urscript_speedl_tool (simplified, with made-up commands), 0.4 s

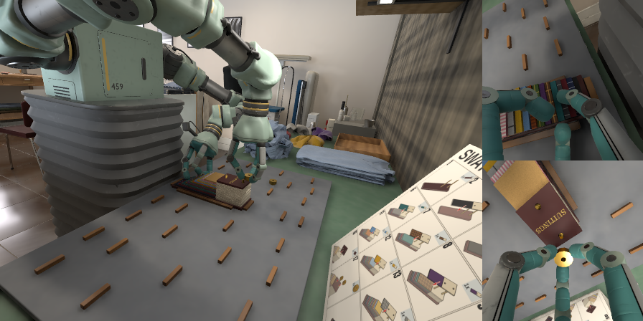R 37 220 518, 0 100 0, 100 0 -3, 20, tips 0 -17 147, 16 9 147, -16 9 146. L -134 280 619, -33 66 -68, -93 -9 36, 9, tips 0 0 146, 16 -10 109, -16 -9 108. Base. Camera 330, 3 34 94, 100 -8 0

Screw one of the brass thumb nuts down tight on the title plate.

right: speedl(in_tool([0.039, -0.028, 0.007, 0.00, 0.00, 0.00]), a=5)
right: rq_move(246)
right: set_thumb([0.000, 0.000, 0.000])
right: set_index([0.002, 0.000, 0.000])
right: set_middle([-0.001, 0.000, 0.003])
left: speedl(in_tool([0.000, 0.000, 0.000, 0.00, 0.00, 0.00]), a=5)
left: rq_move(232)
left: set_thumb([0.000, 0.000, 0.000])
left: set_index([0.000, 0.000, 0.000])
left: set_middle([0.000, 0.000, 0.000])
set_base([0.000, 0.000, 0.000])
